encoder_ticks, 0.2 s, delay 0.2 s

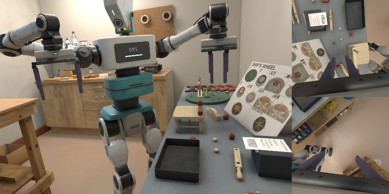R joints 27 106 -6 127 -65 98 -146, 284 -389 246, 0 0 -100, 0 -100 0, 128. L joints 113 28 -106 73 -70 91 -2, 548 180 234, 1 0 -100, -70 -71 -1, 39. Torso joints 365. Base. Camera 1086 -444 392, -86 45 -25, 48 87 -9
2359,3254,1979,3492,1307,3167,387,128,3336,2365,844,2880,1254,3086,2028,39,365,0,0,2048

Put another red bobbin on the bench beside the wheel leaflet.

2359,3254,1979,3493,1307,3167,388,128,3446,2487,873,3118,1317,3142,2155,39,365,0,0,2048
